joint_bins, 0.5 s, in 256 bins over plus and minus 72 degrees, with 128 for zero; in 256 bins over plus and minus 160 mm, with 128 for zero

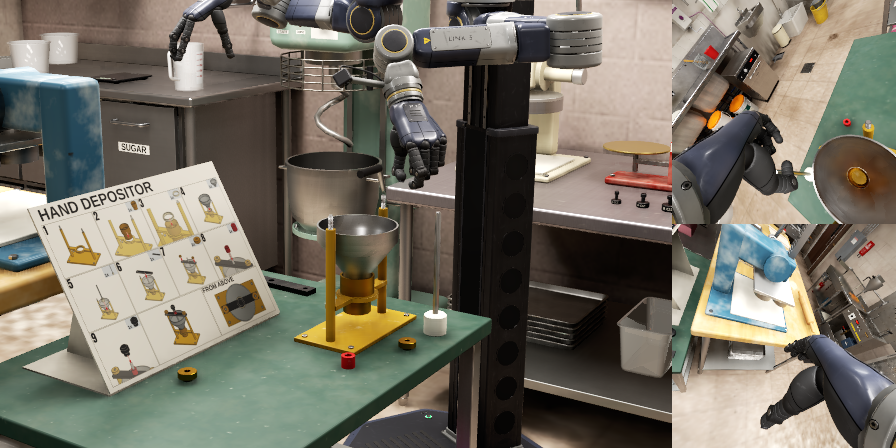R joints 61 95 -61 108 77 -90 45, 483 -238 1197, 0 0 -100, 100 0 0, 96, tips 15 -12 123, 21 106 124, 4 106 125, -13 107 122, -28 104 102. L joints 83 91 -93 107 58 -97 107, 392 470 1041, 0 -5 -100, -11 -99 5, 17, tips 17 -24 106, 17 -69 108, 6 -43 74, -10 -40 66, -21 -39 60. Torso joints 643. Base. Camera 1233 1873 1419, -44 -86 -26, -89 45 0

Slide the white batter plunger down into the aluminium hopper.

128 128 129 128 129 128 128 255 128 128 128 128 128 128 128 128 128 128 128 128 128 128 128 135 127 122 138 124 123 143 22 128 124 127 129 133 127 128 128 128 128 128 127 128 128 128 126 128 128 128
